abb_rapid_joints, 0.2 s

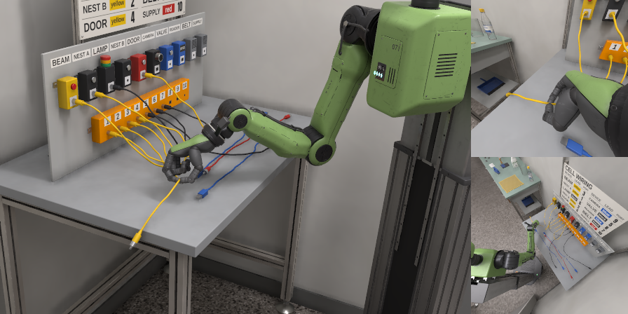R joints 10 6 111 -74 52, 566 -178 54, 32 39 -86, 76 -65 -1, 0, tips 19 38 106, 19 50 107, 7 45 63, -10 43 56. Torso joints 734. Base. Camera 1006 983 676, -42 -82 -40, -90 43 6
MoveAbsJ [9.5,5.7,110.7,-74.4,52.3], vmax, fine, tool0;
g_MoveTo 0.0;
Set_thumb [18.9,37.8,105.7];
Set_index [19.4,50.4,107.1];
Set_middle [6.9,44.7,63.0];
Set_ring [-9.9,42.7,55.6];
Set_torso [733.9];
Set_base [0.0,0.0,0.0];

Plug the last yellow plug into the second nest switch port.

MoveAbsJ [-1.8,8.5,121.5,-73.6,57.7], vmax, fine, tool0;
Set_thumb [20.6,56.3,94.0];
Set_index [23.3,33.8,94.5];
Set_middle [6.9,44.8,63.0];
Set_ring [-9.9,42.5,56.0];
